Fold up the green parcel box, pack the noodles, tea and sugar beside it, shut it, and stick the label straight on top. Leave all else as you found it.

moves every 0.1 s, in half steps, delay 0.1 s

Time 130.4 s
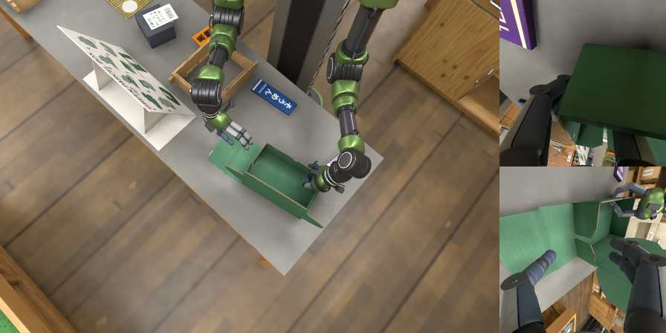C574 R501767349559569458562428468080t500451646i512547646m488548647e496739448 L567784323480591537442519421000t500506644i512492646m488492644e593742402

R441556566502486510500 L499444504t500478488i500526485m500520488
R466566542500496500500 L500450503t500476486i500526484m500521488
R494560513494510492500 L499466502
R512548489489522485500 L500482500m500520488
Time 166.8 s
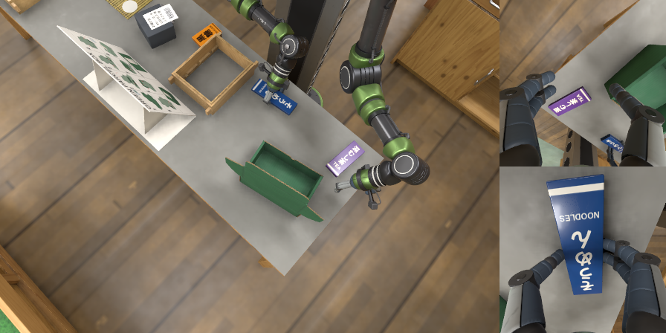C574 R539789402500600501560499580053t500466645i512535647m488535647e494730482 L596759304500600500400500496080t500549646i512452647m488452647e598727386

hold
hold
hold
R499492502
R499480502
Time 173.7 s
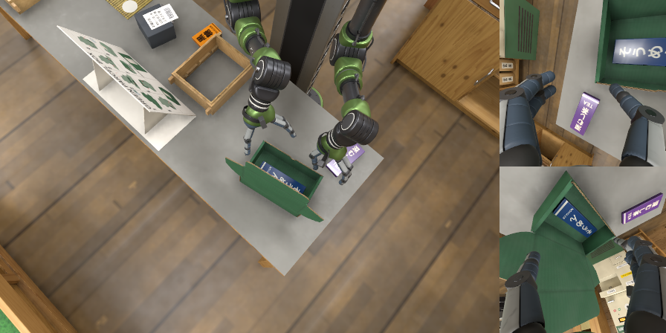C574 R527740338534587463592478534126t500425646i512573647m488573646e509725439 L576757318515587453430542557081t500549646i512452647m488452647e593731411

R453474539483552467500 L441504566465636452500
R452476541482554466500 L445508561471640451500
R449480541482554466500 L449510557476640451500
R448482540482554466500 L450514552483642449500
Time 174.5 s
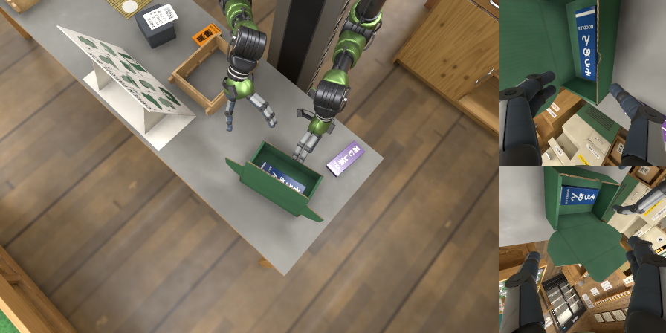C574 R511733349529562427582445486126t500425646i512573647m488573646e502731462 L557760335465577447569560541081t500549646i512452647m488452647e603729431

R446496538480556468500 L449514538508636436500
R443498539479558466500 L446512538513634432500
R439500540477562465500 L444510541516632429500
R430504548474572460500 L441508544518626429500
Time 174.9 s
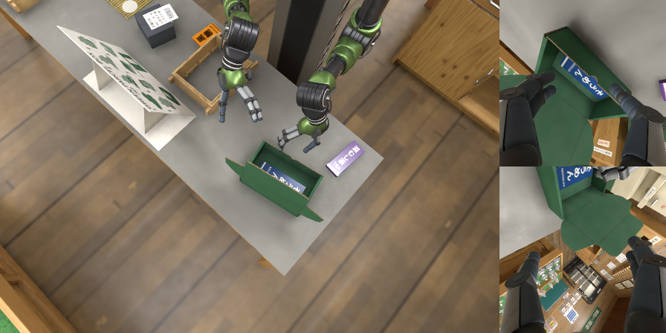C574 R503733353516551416567431472126t500425646i512573647m488573646e501731471 L550762341465590474594533490081t500549646i512452647m488452647e602730425

R418508556471584454500 L444506547520616430500
R402510569464598446500 L455504543517592441500
R390512577461610441500 L466502537513568454500
R389514581460612439500 L482500524508540472500
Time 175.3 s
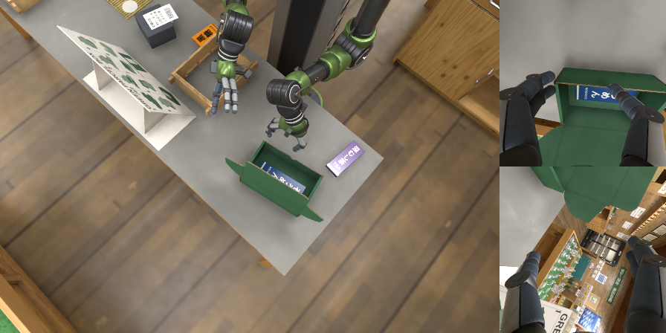C574 R488734363482534408526411462126t500425646i512573647m488573646e501730488 L542764348494600498576503436081t500549646i512452647m488452647e596731414

R397514578463604445500 L491500513
R421512562470582458500
R445508543479556472500 L500500503
R469504524487532484500
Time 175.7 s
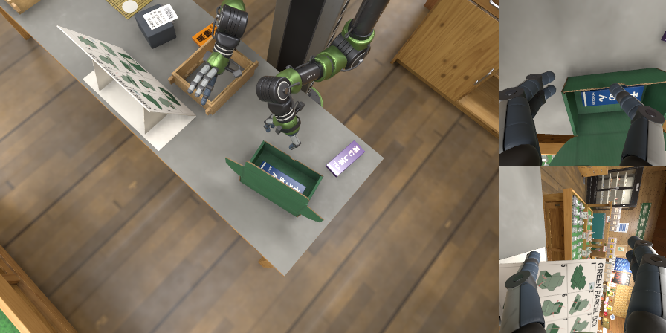C574 R473735373447528420486404475126t500425646i512573647m488573646e502729496 L541764350500600500571500429081t500549646i512452647m488452647e594731413

L502500501500500500500
hold
R499498504 L502498501
hold
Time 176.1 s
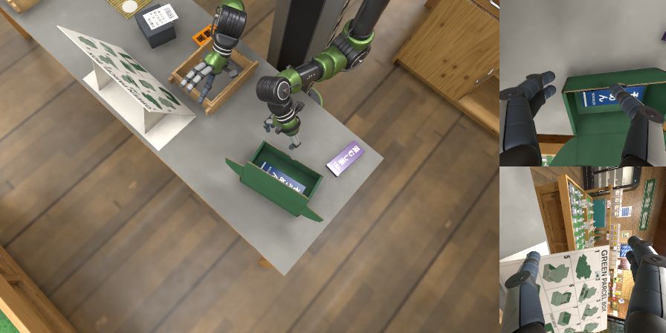C574 R471736374443528423481404479126t500425646i512573647m488573646e502728496 L541764350500600500570500429081t500549646i512452647m488452647e594731413

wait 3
R502494501 L500494503
R502482501e500484497 L500482503e500482500
R502464501e498466499 L500464503e500466500
R502452501e498450499 L502452501e500450500
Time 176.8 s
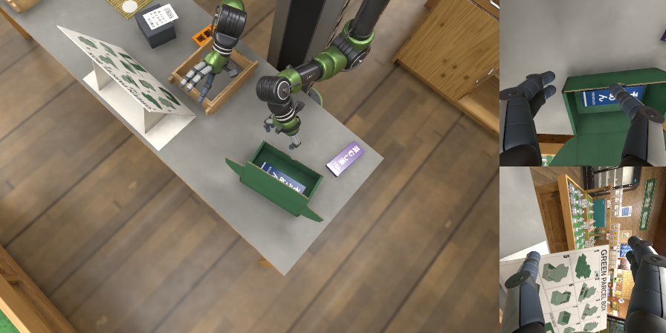C574 R471735375443528423481404479126t500425646i512573647m488573646e502728496 L541763350500600500571500429081t500549646i512452647m488452647e594731413

R503452503e500450500 L502452501e500448500
R503464503e500462500 L502464501e500462500
hold
hold
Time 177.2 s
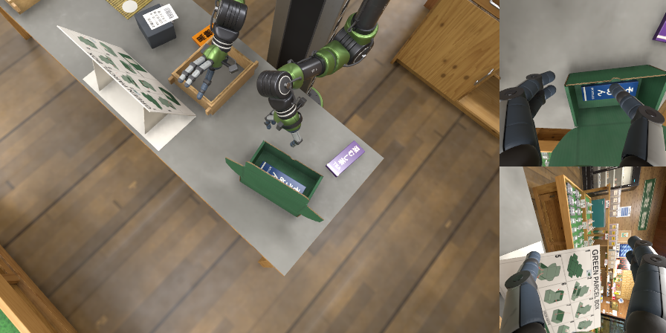C574 R471728375443528423481404479126t500425646i512573647m488573646e502721496 L541756350500600500571500429081t500549646i512452647m488452647e594724413

hold
hold
B500501500
B497506499
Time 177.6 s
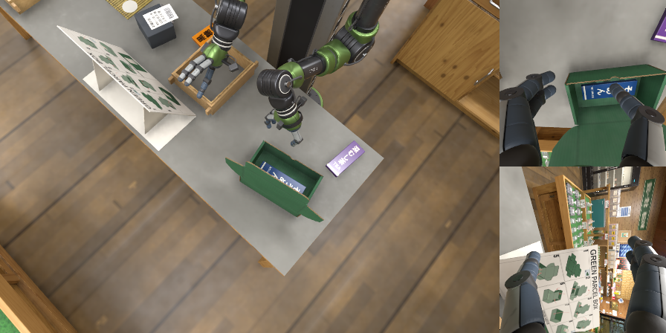C574 R471727375443528423481404479126t500425646i512573647m488573646e502720496 L541755350500600500571500429081t500549646i512452647m488452647e594723413

B491515497
B485527495
B480537494
B475545493
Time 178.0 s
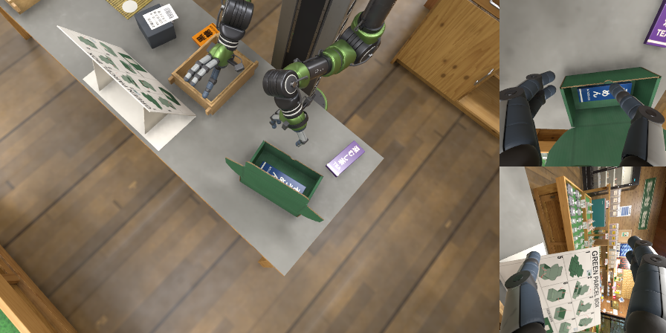C574 R477727375443528423480404479126t500425646i512573647m488573646e509720496 L547755350500600500570500428081t500549646i512452647m488452647e601723412

B471552491
B469557490
B468559490
B468559490
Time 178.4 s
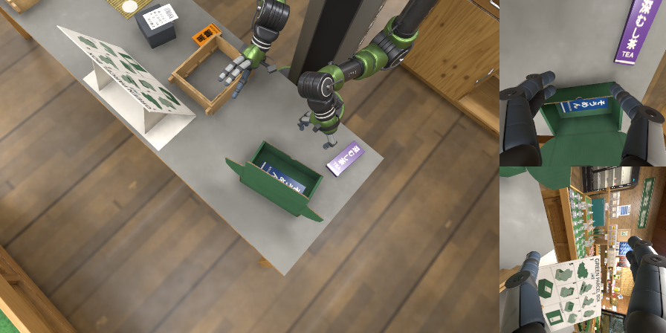C574 R502727375441528425480404480126t500425646i512573647m488573646e533720495 L571755347500600500568500427081t500549646i512452647m488452647e623723409

B469557490
B471554491
B473548492
B477541493
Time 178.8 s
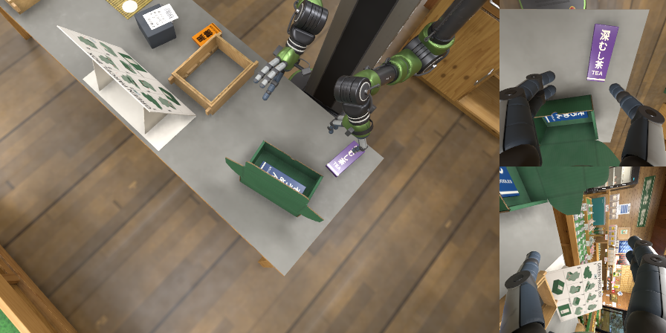C574 R529727373438528427480404480126t500425646i512573647m488573646e567720493 L597755344500600500566500425081t500549646i512452647m488452647e654723403

B482532494
B488523496
B494512498
hold
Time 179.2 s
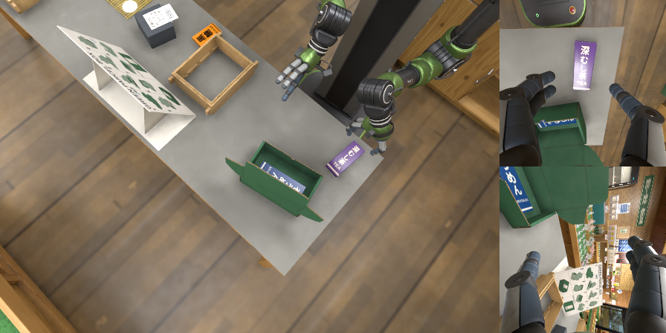C574 R540727373437528427480404480126t500425646i512573647m488573646e580720492 L608755343499600500565500424081t500549646i512452647m488452647e665723401

hold
hold
hold
hold
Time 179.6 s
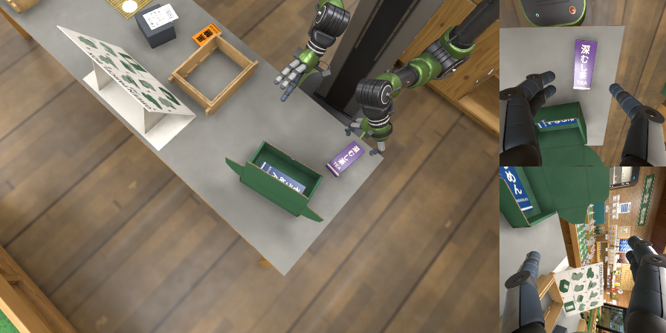C574 R538727373437528427479404480126t500425646i512573647m488573646e579720492 L606755343500600500565500424081t500549646i512452647m488452647e665723401

R505498504500502500500 L506500500i500501500
R494504516495512496500 L501512498t500497500i500502500m500502500
R479512534489528488500 L497528497t500493500i500505500m500505500
R457522563481554476500 L493554496t500498500i500502500m500502500
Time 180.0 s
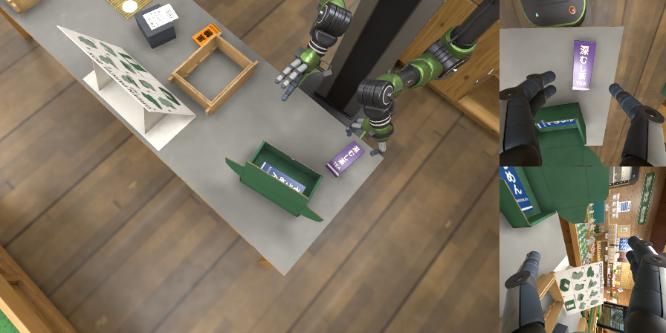C574 R538728374434528430477404483126t500425646i512573647m488573646e580720493 L607757342500600500565500424076t500547646i512454647m488453647e665723401

R438528592472578465500 L492580494t500502500i500499500m500499500
R423534615464600459500 L491600492
R415536630460614455500 L491610489t500502500
R409538635455622454500 L492608491
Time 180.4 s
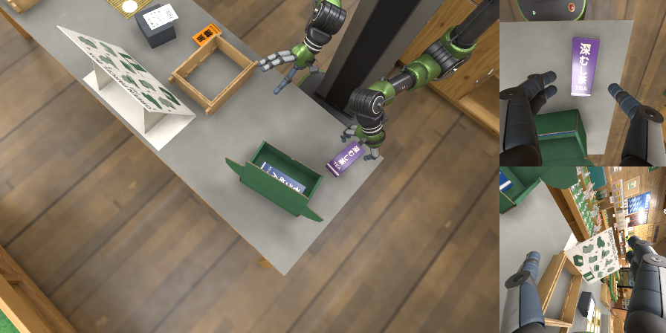C574 R527733390415534460458411514126t500425646i512573647m488573646e582718497 L605770341500600500565500424078t500548646i512453647m488453647e665723401

R405538637454624455500 L492598491
R400536638453626457500 L495582493
R399536637450626460500 L497568497t500496500i500504500m500504500
R396534640447626463500 L500550500t500488500i500512500m500512500
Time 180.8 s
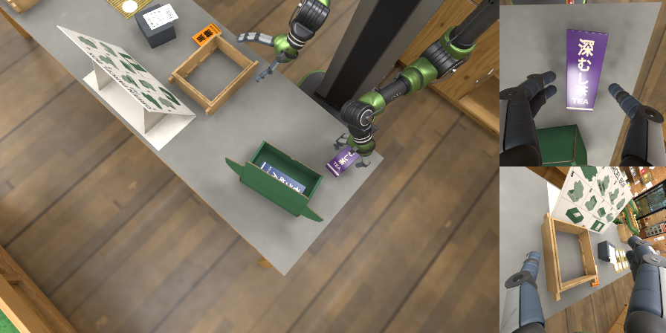C574 R513738410413549502461427557126t500425646i512573647m488573646e587718496 L604783340500600500565500424078t500548646i512453647m488453647e664723401

R396534640445624466500 L502536501i500512500
R395534642441622468500 L502520501t500488500i500512500m500512500
R397534646438620468500 Lt500499500i500501500m500501500
R397532651434616470500 L500504503500502500500t500496499i500503499m500503499
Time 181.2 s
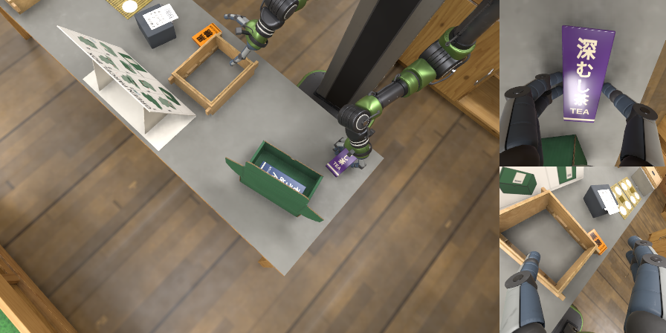C574 R496745434443573537505458591126t500425646i512573647m488573646e593721482 L604789340500600500565500424055t500537646i512464647m488464647e664723401

R402532655431612473500 Lt500492498i500506499m500506499
R408530661430606474500 L502502501t500488498i500509499m500508499
R413530660430598474500
R426528645437582478500 Lt500489498i500510499m500509499
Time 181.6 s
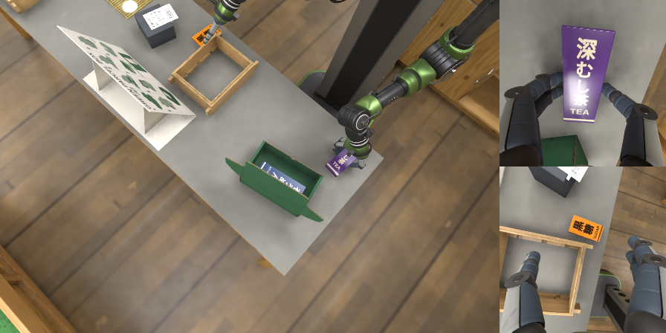C574 R482751458477593530553487584126t500425646i512573647m488573646e585722470 L604789340500600500564500423053t500535645i512465646m488465646e664723401

R442522621449564483500 Lm500510499
R464514582465542489500
R480506548480524496500
R493502523
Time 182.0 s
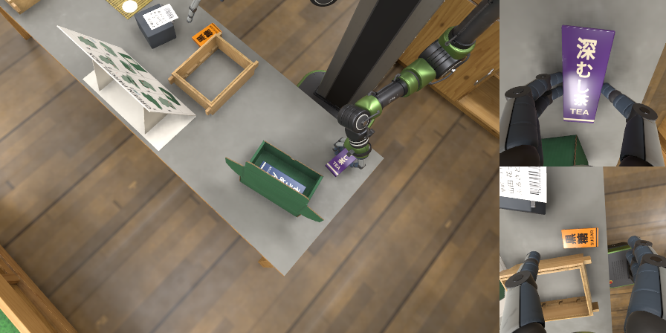C574 R475754472490599513574499568126t500425646i512573647m488573646e576723469 L604789340500600500564500423052t500535645i512465646m488465646e664723401

R498500509497504500500
hold
R502498501
hold
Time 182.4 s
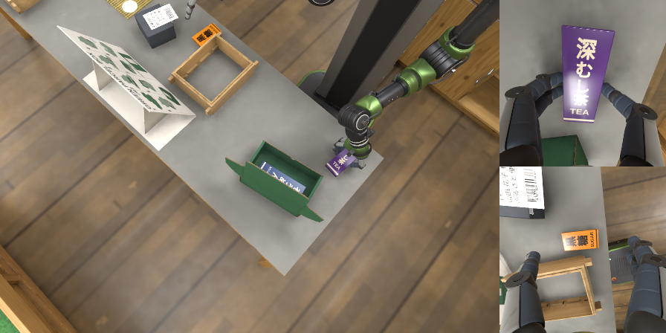C574 R474755474491599510576500565126t500425646i512573647m488573646e575723469 L604789340500600500564501423053t500535645i512465646m488465646e664723401

hold
hold
hold
R504496498
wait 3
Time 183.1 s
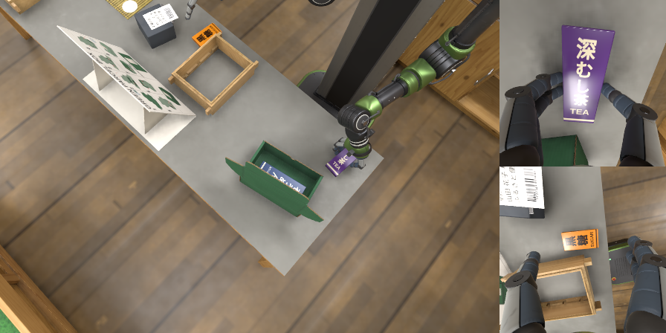C574 R474754473491599511576500565126t500425646i512573647m488573646e575723469 L604789340500600500564501423053t500535645i512465646m488465646e664723401

hold
R503510497 L502492501
R502524494 L502480501
R505548488 L497456500499504502500
R506570484500498500500 L490434499500512503500
